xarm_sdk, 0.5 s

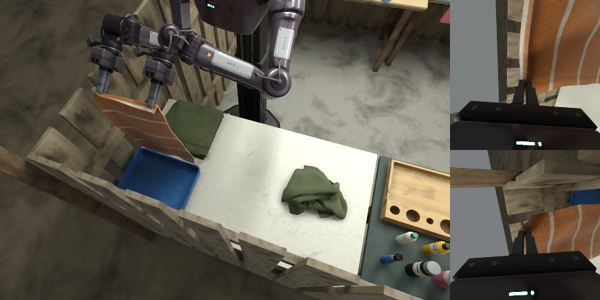R 618 -181 540, 87 13 -47, -46 -7 -88, 4. L 591 8 540, 88 12 -47, -46 -7 -88, 4. Base. Camera 899 510 1211, -35 -29 -89, -48 87 -9
right.set_servo_cartesian([617.7, -180.9, 539.8, -118.0, 0.0, -81.8])
right.set_gripper_position(33)
left.set_servo_cartesian([591.3, 8.3, 540.1, -117.8, -0.6, -81.8])
left.set_gripper_position(33)
base.move(0.0, 0.0, 0.0)

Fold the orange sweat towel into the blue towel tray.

right.set_servo_cartesian([614.9, -184.6, 541.7, -117.7, 0.1, -82.1])
right.set_gripper_position(32)
left.set_servo_cartesian([589.1, 6.5, 541.5, -117.5, -0.3, -81.6])
left.set_gripper_position(27)
base.move(-0.4, -0.5, -0.1)
